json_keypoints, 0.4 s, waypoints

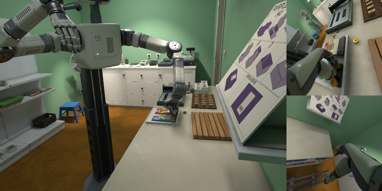R 456 -327 524, 0 0 -100, 100 0 0, 96, tips 15 -12 123, 21 106 124, 4 106 125, -13 107 122, -28 104 102. L 427 306 53, 0 0 -100, 93 -37 0, 11, tips 6 -35 122, 24 -63 125, 6 -58 124, -11 -43 56, -22 -41 51. Base. Camera 1233 -605 559, -74 60 -29, 64 77 -5
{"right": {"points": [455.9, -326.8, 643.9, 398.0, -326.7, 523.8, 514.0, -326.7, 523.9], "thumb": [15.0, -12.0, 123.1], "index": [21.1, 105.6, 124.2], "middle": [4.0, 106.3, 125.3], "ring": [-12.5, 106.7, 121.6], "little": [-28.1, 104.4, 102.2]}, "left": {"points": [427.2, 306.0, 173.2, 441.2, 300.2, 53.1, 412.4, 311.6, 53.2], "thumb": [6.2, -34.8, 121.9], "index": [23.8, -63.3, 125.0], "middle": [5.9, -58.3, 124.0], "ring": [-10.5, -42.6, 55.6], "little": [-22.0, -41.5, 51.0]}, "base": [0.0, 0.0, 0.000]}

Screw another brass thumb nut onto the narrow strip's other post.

{"right": {"points": [456.3, -325.8, 644.0, 398.4, -325.7, 523.9, 514.4, -325.8, 524.0]}, "left": {"points": [428.6, 308.2, 173.9, 445.5, 301.7, 53.9, 411.9, 315.0, 53.9], "thumb": [6.7, -31.0, 122.4], "index": [24.1, -66.8, 125.1], "middle": [6.4, -61.8, 124.1], "ring": [-10.7, -42.9, 55.2], "little": [-21.2, -40.6, 51.8]}, "base": [0.1, -0.1, 0.000]}
